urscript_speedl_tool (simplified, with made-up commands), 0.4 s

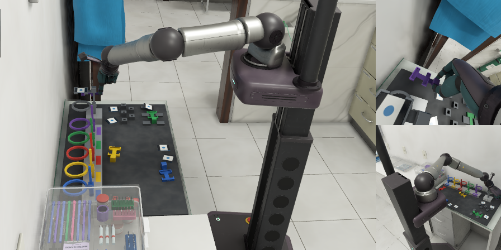R -259 921 1660, -17 99 0, -6 -1 100, 5, tips 15 31 124, 16 58 126, 7 44 64, -10 41 57, -22 41 51. Base. Camera 1812, 5 54 84, 100 -9 0

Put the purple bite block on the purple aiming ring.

speedl(in_tool([0.032, -0.091, -0.154, 0.01, -0.02, -0.08]), a=5)
rq_move(255)
set_thumb([0.000, 0.000, 0.000])
set_index([0.000, 0.000, 0.000])
set_middle([0.000, 0.003, -0.004])
set_ring([0.000, 0.002, -0.003])
set_little([-0.001, 0.002, -0.001])
set_base([0.000, 0.000, 0.000])
